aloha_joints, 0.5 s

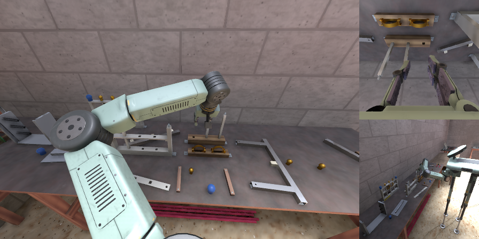R joints -54 109 67 119 92 89 110, 724 -68 226, 53 2 -85, -2 100 1, 42. Torso joints 570. Base. Head 4 35. Camera 244 6 557, 82 6 -57, 7 -100 0
[-0.942, 1.909, 1.173, 2.069, 1.606, 1.553, 1.925, 0.35, 0.570, 0.000, 0.000, 0.000, 0.072, 0.602]

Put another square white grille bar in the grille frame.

[-0.765, 1.905, 1.322, 1.970, 1.706, 1.488, 1.866, 0.35, 0.570, 0.000, 0.000, 0.000, 0.071, 0.603]
